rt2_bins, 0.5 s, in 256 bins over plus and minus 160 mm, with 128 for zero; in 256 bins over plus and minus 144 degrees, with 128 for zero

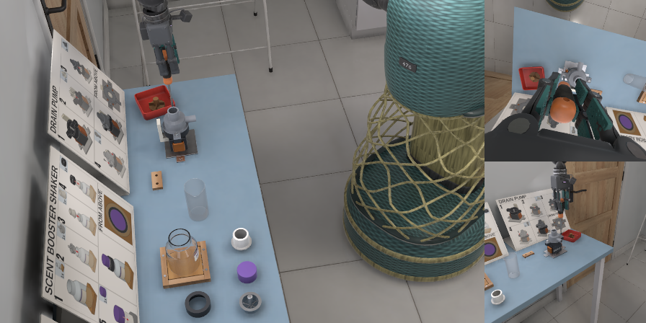R 777 -350 252, -4 5 -100, 63 78 1, 31. Camera 1584 916 1433, -43 -53 -73, -73 68 -6

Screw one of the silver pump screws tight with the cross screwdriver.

0 135 131 128 128 128 74 255
